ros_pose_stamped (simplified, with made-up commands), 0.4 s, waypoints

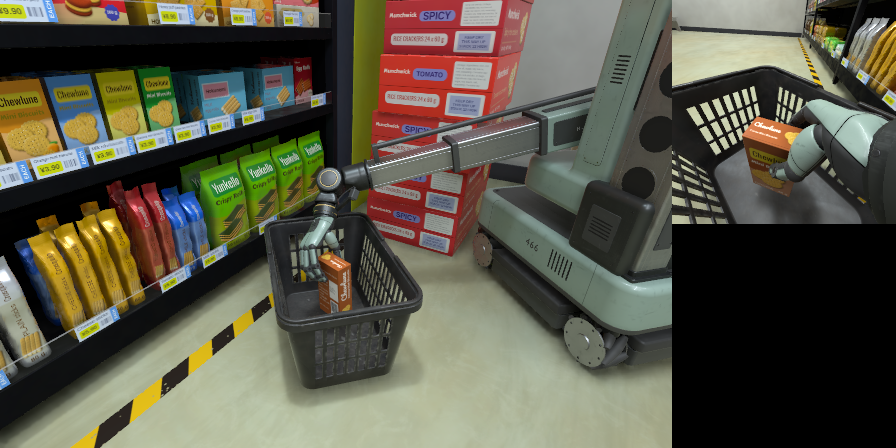R 20 785 186, -43 -26 -87, -52 86 0, 37, tips 16 19 124, 21 71 126, 4 70 125, -13 71 121. Camera -718 933 707, 87 -19 -46, -22 -98 0
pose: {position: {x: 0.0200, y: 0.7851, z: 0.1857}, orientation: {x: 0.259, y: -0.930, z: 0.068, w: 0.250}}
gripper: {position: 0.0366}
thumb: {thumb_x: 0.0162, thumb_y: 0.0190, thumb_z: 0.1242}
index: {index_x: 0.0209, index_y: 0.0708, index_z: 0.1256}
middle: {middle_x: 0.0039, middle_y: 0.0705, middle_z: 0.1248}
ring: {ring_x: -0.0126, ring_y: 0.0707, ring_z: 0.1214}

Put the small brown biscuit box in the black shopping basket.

pose: {position: {x: 0.0198, y: 0.7845, z: 0.1301}, orientation: {x: 0.263, y: -0.933, z: 0.053, w: 0.238}}
gripper: {position: 0.0218}
thumb: {thumb_x: 0.0172, thumb_y: 0.0311, thumb_z: 0.1222}
index: {index_x: 0.0207, index_y: 0.0653, index_z: 0.1239}
middle: {middle_x: 0.0041, middle_y: 0.0660, middle_z: 0.1234}
ring: {ring_x: -0.0125, ring_y: 0.0696, ring_z: 0.1215}
